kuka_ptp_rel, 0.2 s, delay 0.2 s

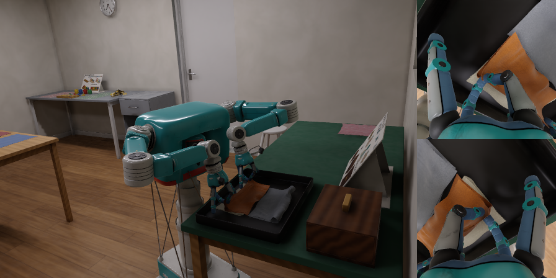R joints 81 52 -72 129 -109 84 80, 398 -134 42, 26 7 -96, -94 -24 -26, 1, tips 0 -13 120, 81 0 119, 0 1 118, -80 0 119. L joints 94 37 -82 129 -104 90 127, 342 82 40, 24 7 -97, 94 24 25, 0, tips 0 1 117, 86 0 117, 0 -7 121, -81 0 119. Torso joints 321. Base. Camera 1183 -893 635, -71 64 -29, 68 73 -8

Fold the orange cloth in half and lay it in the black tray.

R: PTP_REL {A1 -0.03, A2 0.19, A3 0.08, A4 0.66, A5 0.02, A6 0.17, A7 0.44}
R: GRIP(38.3)
R: SET_index({index_x 1.5, index_y 0.0, index_z -1.0})
R: SET_middle({middle_x 0.0, middle_y -1.1, middle_z -0.3})
R: SET_ring({ring_x -1.1, ring_y 0.0, ring_z -0.9})
L: PTP_REL {A1 0.12, A2 -0.31, A3 0.14, A4 0.40, A5 0.17, A6 0.26, A7 0.69}
L: GRIP(39.4)
L: SET_thumb({thumb_x 0.0, thumb_y 0.2, thumb_z -0.2})
L: SET_index({index_x 1.0, index_y 0.0, index_z -0.4})
L: SET_ring({ring_x -4.5, ring_y 0.0, ring_z -3.2})
